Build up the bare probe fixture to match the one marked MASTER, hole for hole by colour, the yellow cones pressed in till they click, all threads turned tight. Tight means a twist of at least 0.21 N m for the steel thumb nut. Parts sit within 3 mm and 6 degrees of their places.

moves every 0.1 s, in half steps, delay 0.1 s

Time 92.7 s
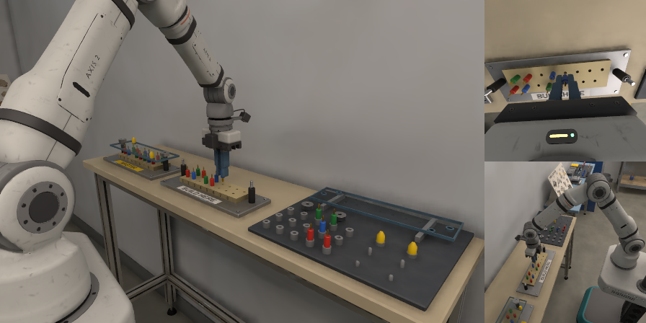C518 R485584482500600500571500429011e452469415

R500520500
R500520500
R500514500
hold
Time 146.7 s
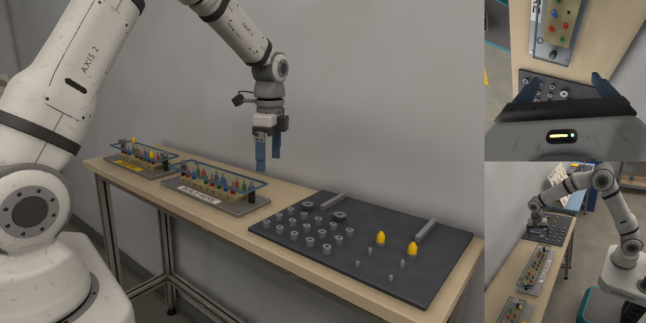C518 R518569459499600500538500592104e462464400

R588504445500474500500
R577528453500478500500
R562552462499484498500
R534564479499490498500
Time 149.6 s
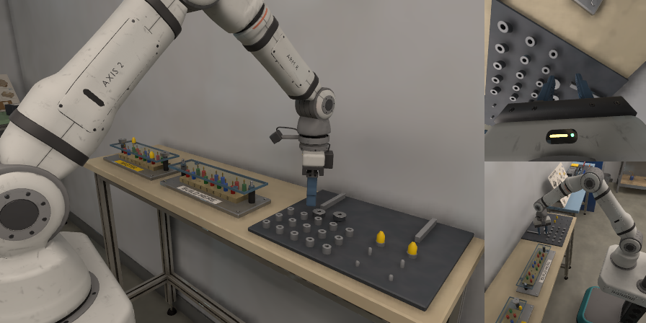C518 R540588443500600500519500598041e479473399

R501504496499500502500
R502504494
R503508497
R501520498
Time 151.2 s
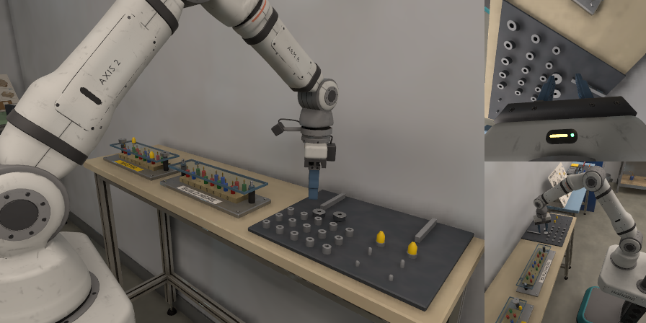C518 R541583442499600500519500598041e478472397

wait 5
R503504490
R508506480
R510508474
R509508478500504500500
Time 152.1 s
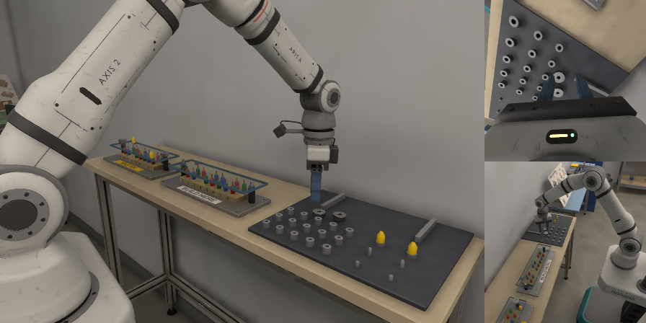C518 R542584439499600500519500598041e478472396

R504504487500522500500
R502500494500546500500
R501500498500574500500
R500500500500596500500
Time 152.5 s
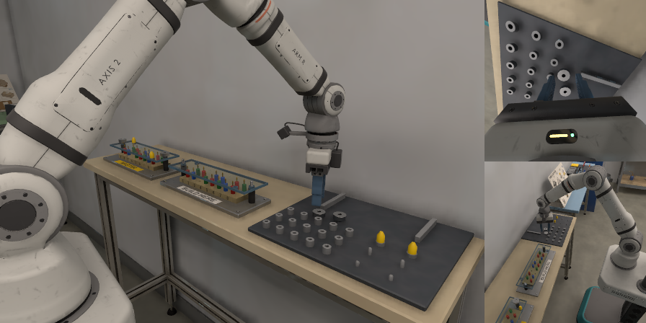C518 R543585437499600500542500591041e479472395

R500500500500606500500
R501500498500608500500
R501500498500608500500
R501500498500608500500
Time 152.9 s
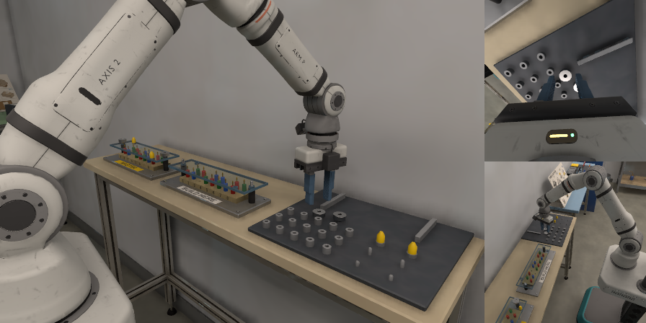C518 R543585437499600500594500534041e479472395

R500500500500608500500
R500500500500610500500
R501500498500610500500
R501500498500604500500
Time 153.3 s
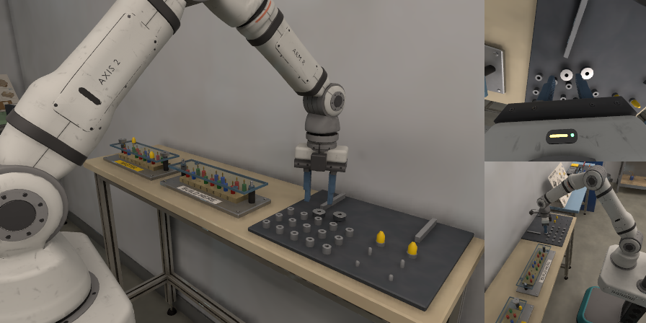C518 R543585437500600500589500455041e479472395

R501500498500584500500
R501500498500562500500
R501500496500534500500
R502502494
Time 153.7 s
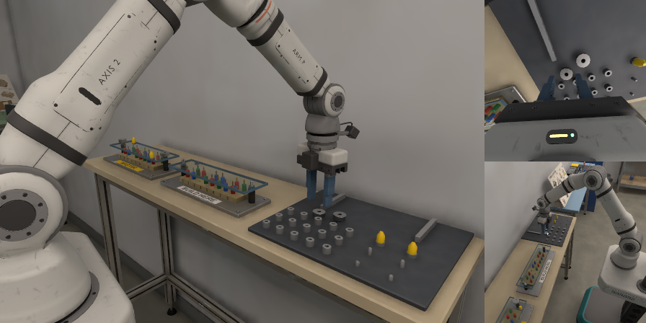C518 R543585436500600500551500414041e479472395

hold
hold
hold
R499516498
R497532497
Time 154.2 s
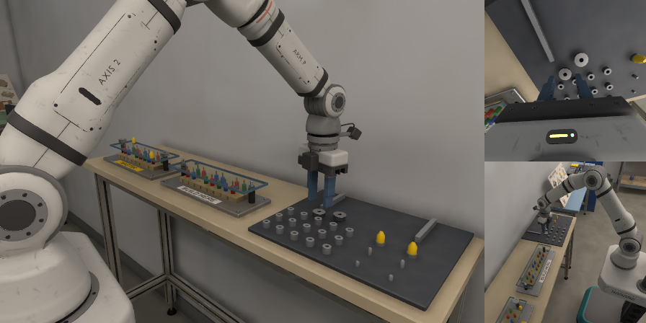C518 R544585435500600500550500413041e480472395

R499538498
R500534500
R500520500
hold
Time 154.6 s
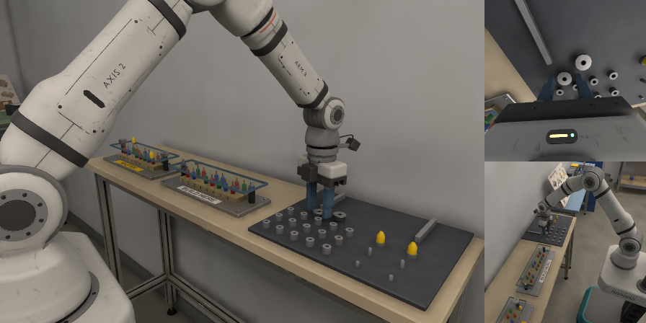C518 R543593435500600500550500413041e482474396

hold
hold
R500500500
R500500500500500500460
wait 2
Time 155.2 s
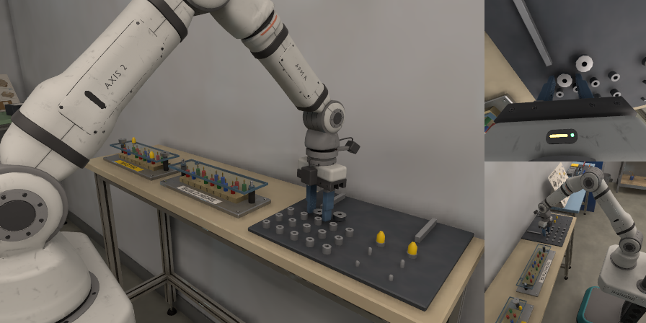C518 R543593435500600500550500413041e482475396

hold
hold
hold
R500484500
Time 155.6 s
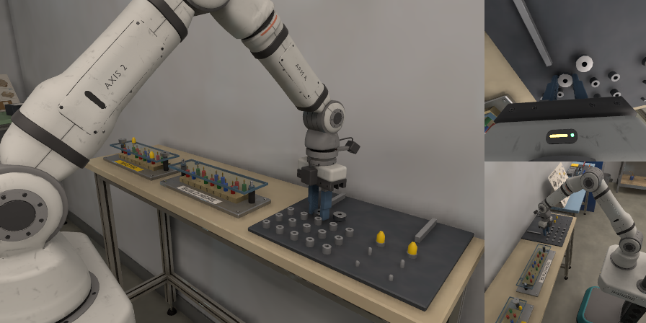C518 R543593435500600500550500413027e482475396

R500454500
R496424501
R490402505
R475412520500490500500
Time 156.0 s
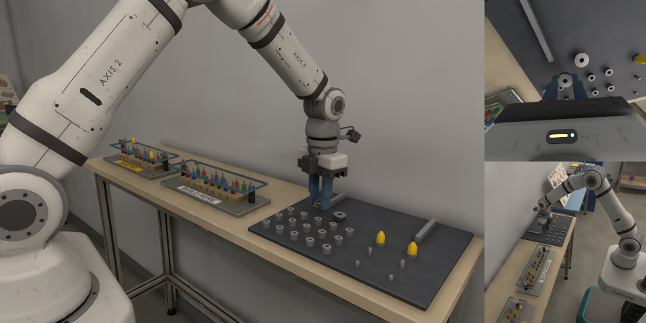C518 R543585435500600500550500413027e479471394

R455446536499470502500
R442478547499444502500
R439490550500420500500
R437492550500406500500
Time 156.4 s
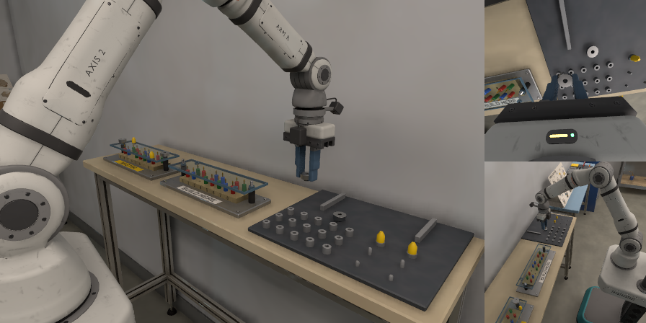C518 R535572442500600500568500427027e470465394

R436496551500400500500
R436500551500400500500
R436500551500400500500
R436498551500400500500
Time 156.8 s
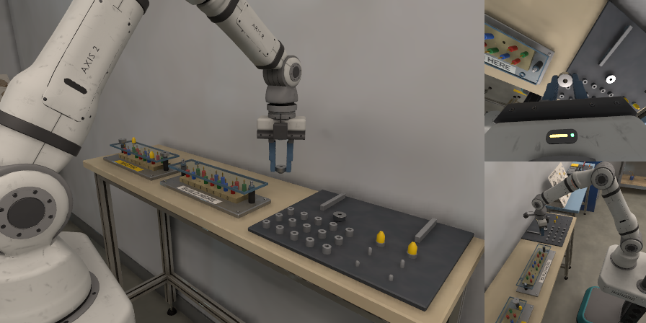C518 R521571453500600500600500490027e464463397

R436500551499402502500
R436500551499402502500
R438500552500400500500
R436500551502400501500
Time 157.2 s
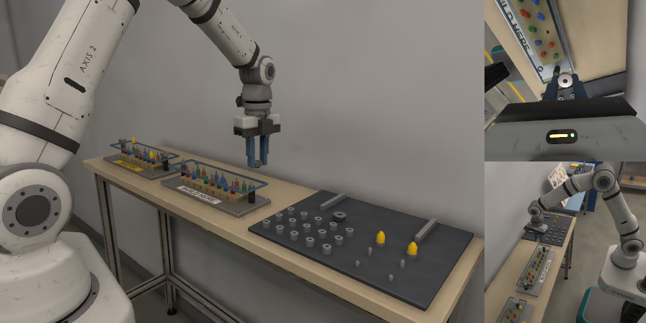C518 R507571464500600499580501561027e458463402

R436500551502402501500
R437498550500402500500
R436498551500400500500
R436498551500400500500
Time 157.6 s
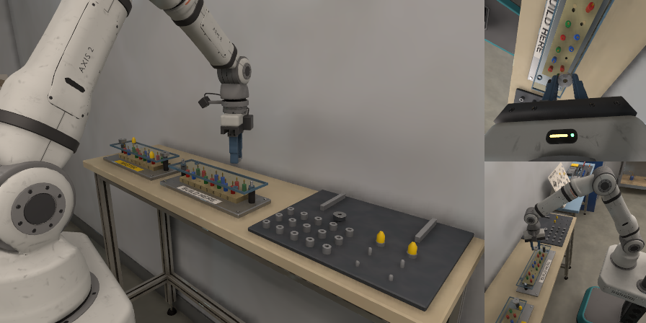C518 R493571476500600500517500599027e452464407

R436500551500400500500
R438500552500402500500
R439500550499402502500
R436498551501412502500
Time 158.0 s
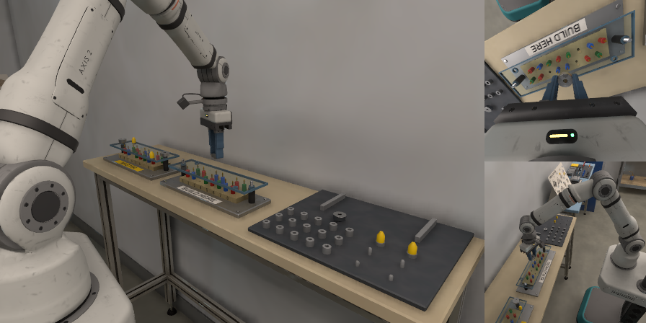C518 R480571487500600499445501584027e447466413

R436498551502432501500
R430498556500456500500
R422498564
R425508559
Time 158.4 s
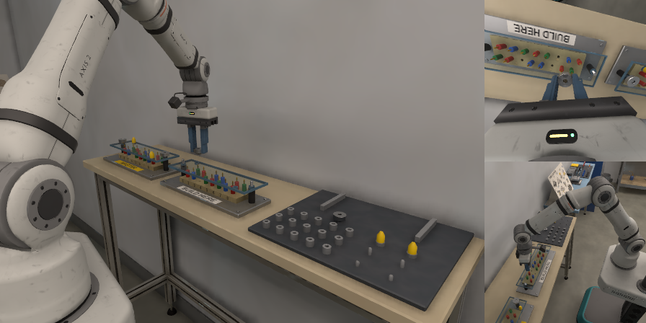C518 R467571497500600500412500548027e442469419

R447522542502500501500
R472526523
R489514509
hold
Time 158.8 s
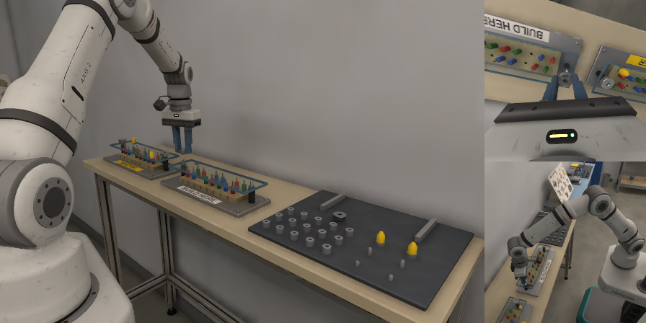C518 R454575508500600499410500544027e437474426

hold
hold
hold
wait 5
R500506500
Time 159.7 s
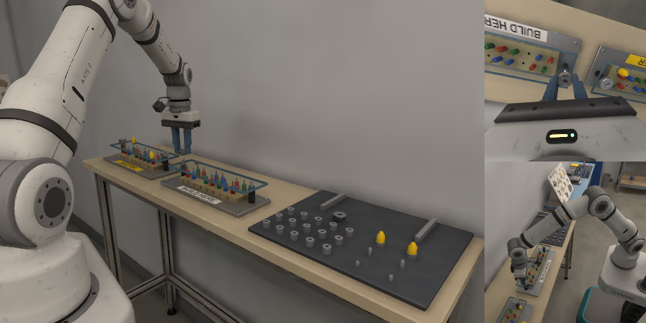C518 R453575508500600500410500544027e437474426

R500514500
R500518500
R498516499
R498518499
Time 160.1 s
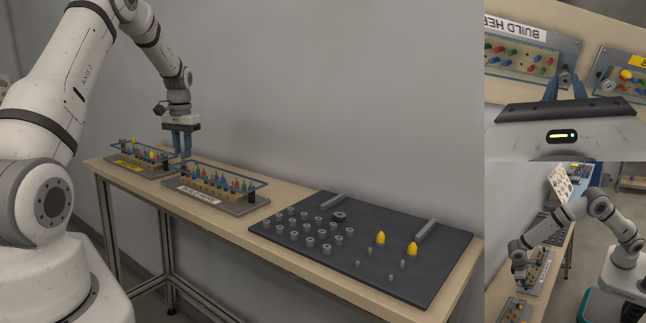C518 R453578508500600500410500544027e437475427

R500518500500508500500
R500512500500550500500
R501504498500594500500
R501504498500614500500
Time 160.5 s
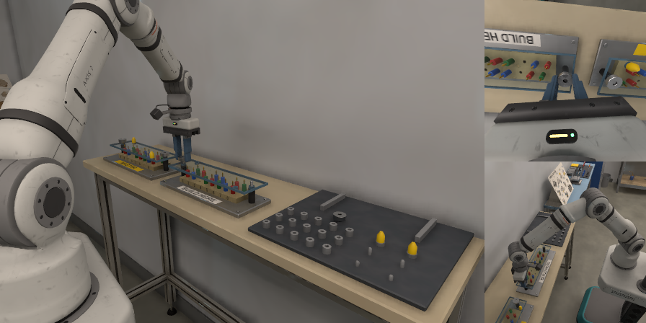C518 R453580508500600500424500565027e437476428

R499504498500618500500
R499504498500620500500
R498504499500620500500
R498504499500620500500
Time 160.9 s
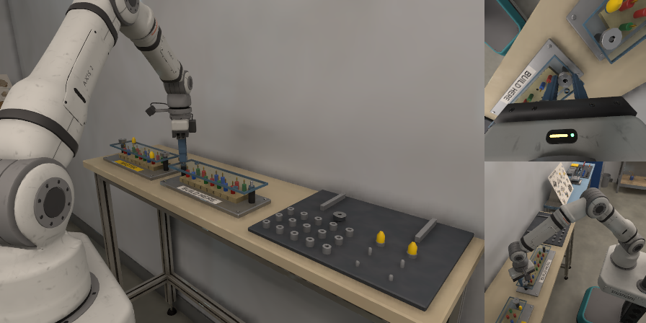C518 R453580508500600500490500599027e437476428

R498504499500620500500
R498504499502620501500
R498504499502620501500
R498504499500620500500
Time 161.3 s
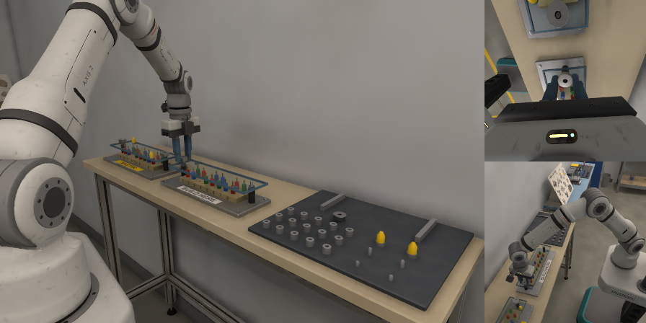C518 R453580508500600500578500562027e437476428

R498504499500618500500
R498504501502618501500
R498504501502620501500
R499504502502620501500
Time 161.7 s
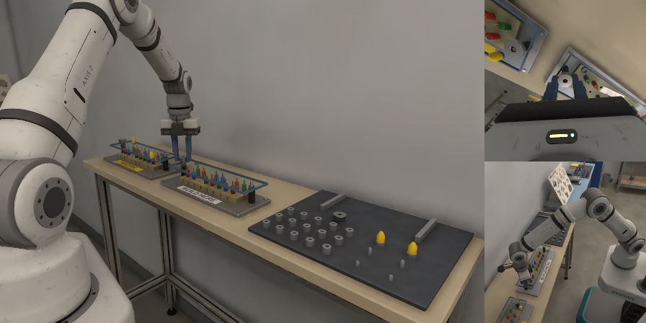C518 R453580508500600500598500479027e437476428

R499504502501620502500
R499504502501620502500
R499504502500620500500
R499504502500620500500
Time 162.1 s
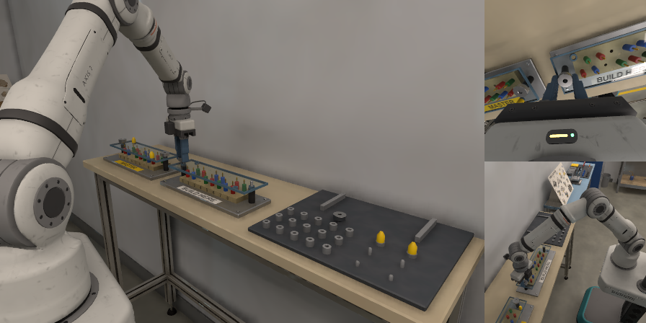C518 R453580508500600500546500411027e437476428

R500504500502620501500
R500504500502620501500
R500504500502620501500
R500504500502620501500
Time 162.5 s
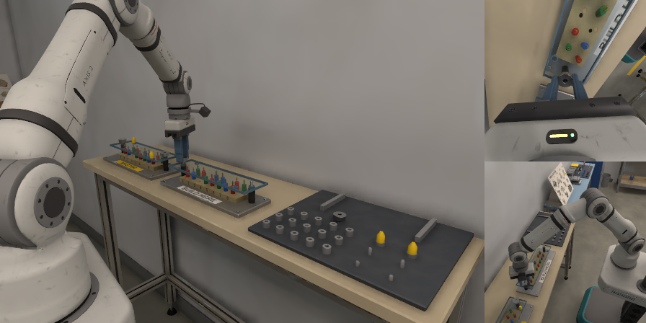C518 R453580508500600500460500408027e437476428

R500504500500620500500
R500504500500620500500
R500504500502612501500
R500504500502570501500
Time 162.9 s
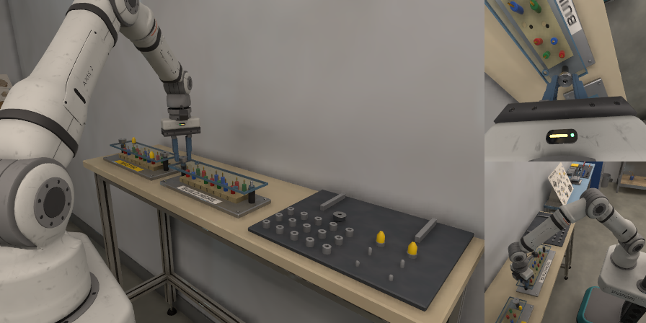C518 R453580509500600500404500473027e437476428

R500504500500526500500
hold
hold
R500504500500500500510
hold
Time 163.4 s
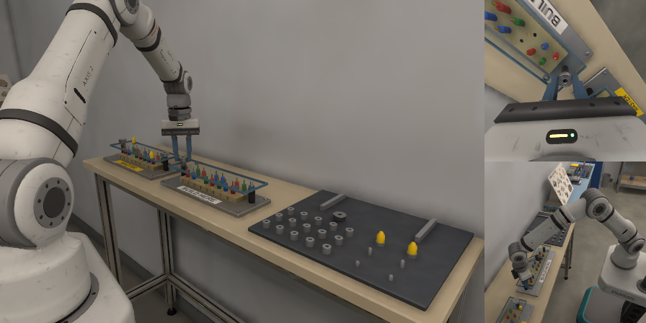C518 R453581509500600500400500493027e437476428

hold
hold
R501498498500492500500
R501498498500452500500
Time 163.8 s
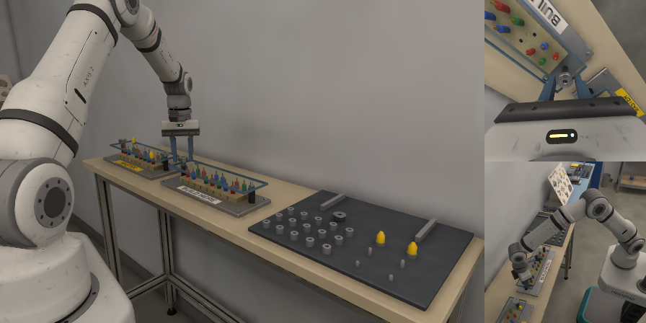C518 R453581509500600500400500493037e437477429

R500500500500408500500
R498500499500386500500
R498498499500382500500
R500498500500382500500
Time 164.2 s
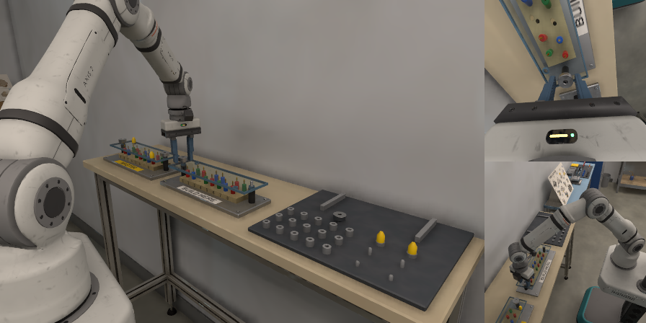C518 R453581508500600500420500440037e437476428

R500500500500382500500
R500500500500382500500
R500500500500382500500
R500498500500382500500
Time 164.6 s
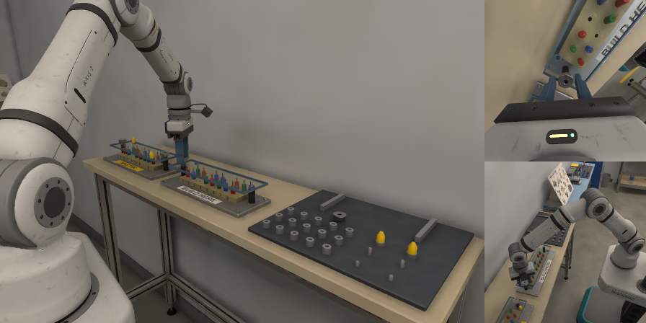C518 R453581508500600500495500400037e437476428

R500500500500382500500
R500500500500380500500
R501500498500380500500
R501498498501382498500
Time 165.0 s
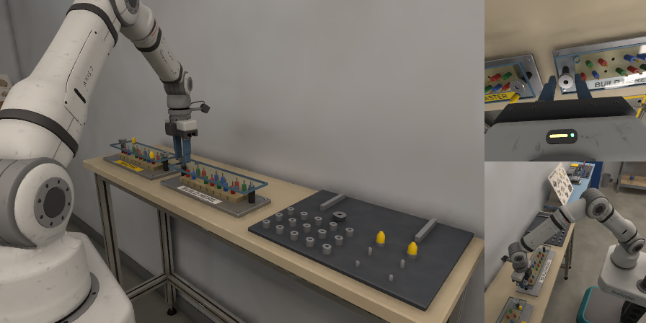C518 R453581509499600500575500434037e437476428

R500498500501382498500
R500500500500382500500
R500500500500382500500
R500500500500382500500
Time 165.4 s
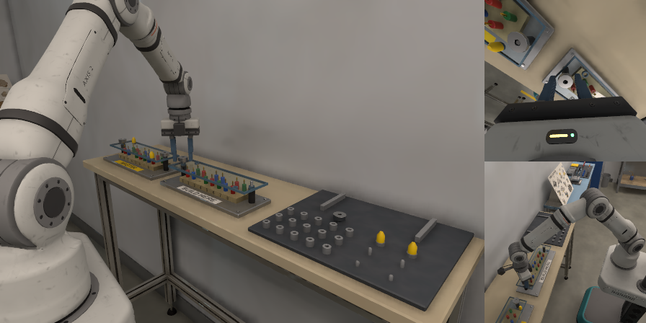C518 R453581508500600500599500516037e437476428

R500498500501382498500
R500500500501382498500
R500500500500382500500
R500500500500382500500
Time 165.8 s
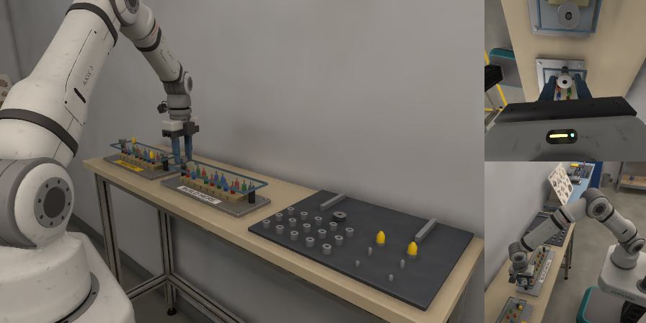C518 R453581508500600500550500586037e437476428

R500498500500382500500
R498498499501382498500
R500500500501382498500
R500500500500382500500
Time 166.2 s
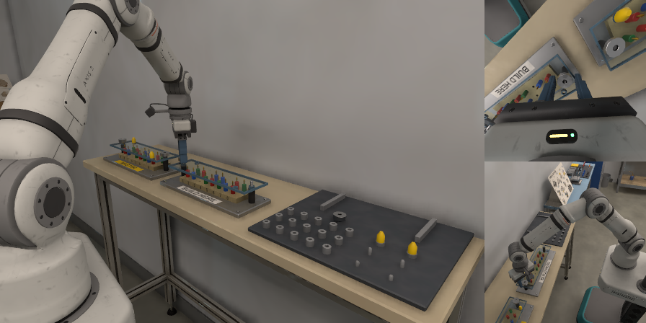C518 R453581508500600500465500594037e437476428

R500500500500390500500
R501498498500430500500
hold
R500500500500496500500
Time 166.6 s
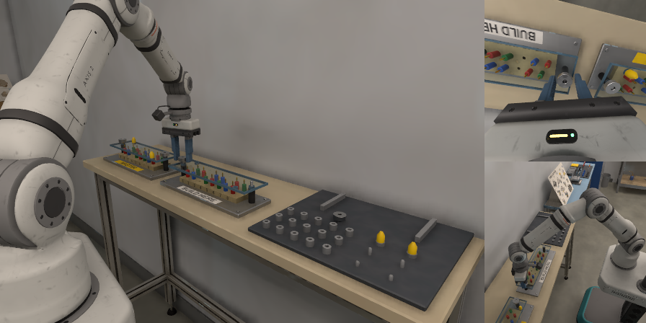C518 R453581508500600500411500546037e437476428

hold
hold
R500498500500502500463
hold
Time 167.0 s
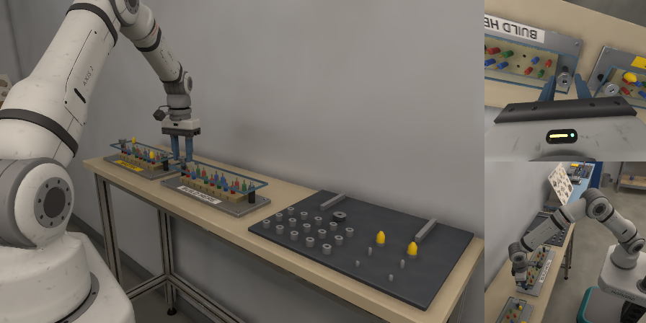C518 R453581508500600500410500544037e437476428

R500500500500500500500
hold
hold
hold
R498500499500508500500
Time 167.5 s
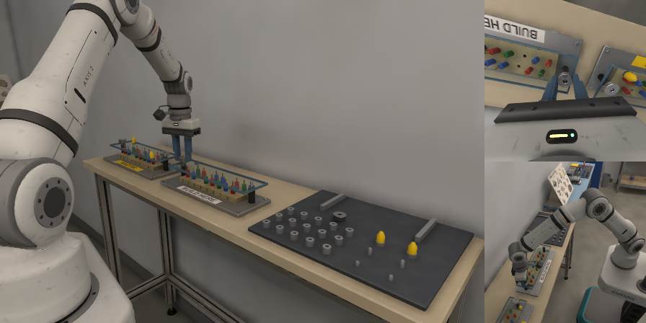C518 R453581508500600500410500544029e437476428

R498500499500548500500
R498500499500594500500
R498500499500616500500
R498500499500618500500
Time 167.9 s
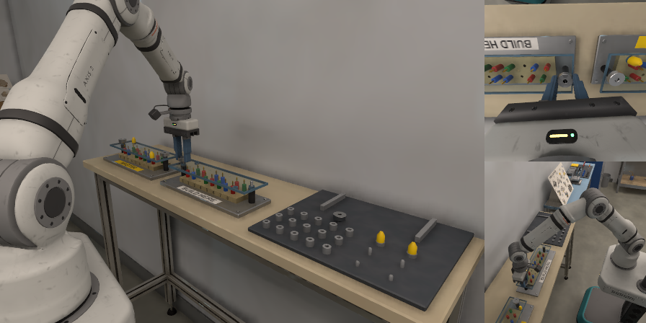C518 R453581508500600500431500573029e437476428

R498500499500618500500
R498500501500620500500
R498500501500620500500
R498500501502620501500
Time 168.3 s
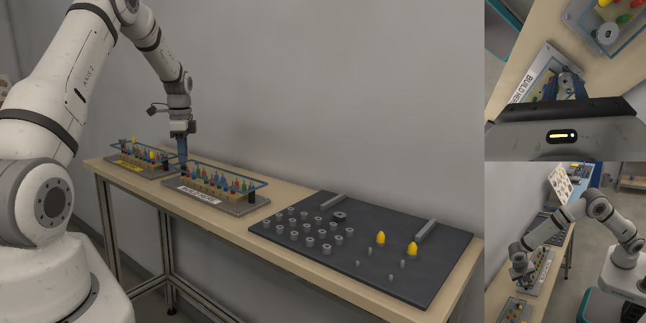C518 R453581508500600500512500599029e437476428

R498500501502620501500
R498500501501620502500
R499500502501620502500
R499500502500620500500
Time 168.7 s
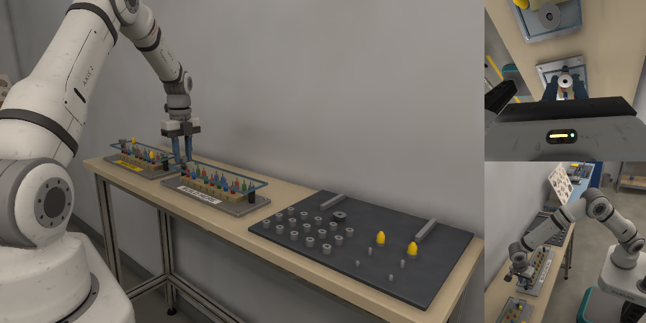C518 R453581508500600500585500553029e437476428

R499500502500618500500
R499500502500618500500
R499500502502620501500
R499500502502620501500
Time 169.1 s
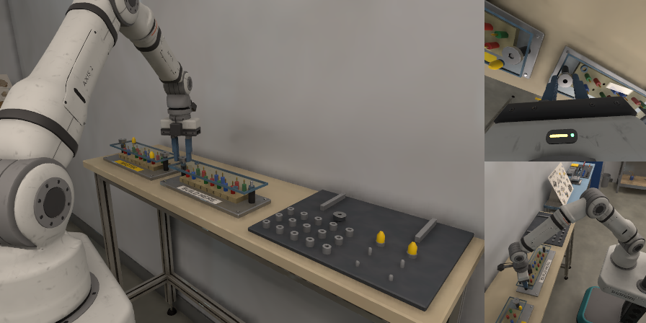C518 R453581508500600499595500468029e437476428

R501500502502620501500
R501500502500618500500
R501500502500618500500
R501500502502618501500
